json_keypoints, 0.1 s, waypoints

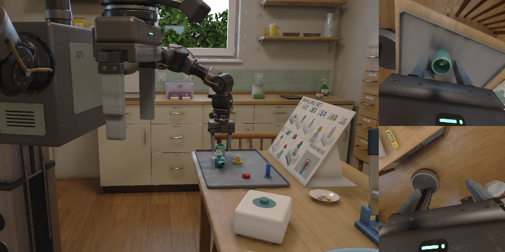R 388 -417 360, 0 0 -100, 0 -100 0, 110. L 442 578 41, 0 0 -100, 94 35 0, 59. Base. Camera 525 -812 442, -16 96 -21, 99 16 1
{"right": {"points": [388.4, -416.6, 480.4, 388.5, -351.6, 360.4, 388.4, -481.6, 360.3]}, "left": {"points": [442.2, 577.9, 161.0, 478.8, 591.9, 40.8, 404.7, 563.9, 41.2]}, "base": [0.0, 0.0, 0.000]}

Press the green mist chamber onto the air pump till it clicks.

{"right": {"points": [388.0, -417.2, 480.4, 388.1, -352.1, 360.5, 388.0, -482.1, 360.3]}, "left": {"points": [442.0, 577.8, 157.2, 479.0, 591.2, 37.1, 404.5, 564.5, 37.3]}}
